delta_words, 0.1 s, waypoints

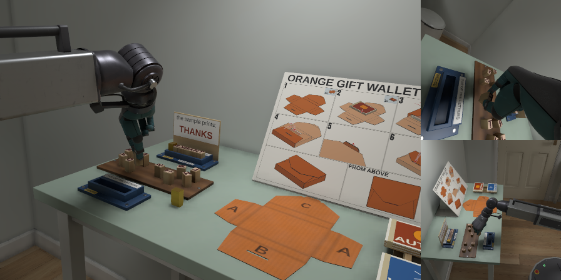R -151 260 726, 18 98 9, -44 0 90, 0, tips 15 33 121, 16 62 122, 7 32 75, -8 28 68, -16 30 59. Base. Camera 343, 2 29 96, 100 -6 0

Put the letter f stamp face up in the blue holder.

R left 5 up 5 near 49 cw 32 tipright 1 open 1t505535480i508461481m500500497r500500496l500501498 B500500500
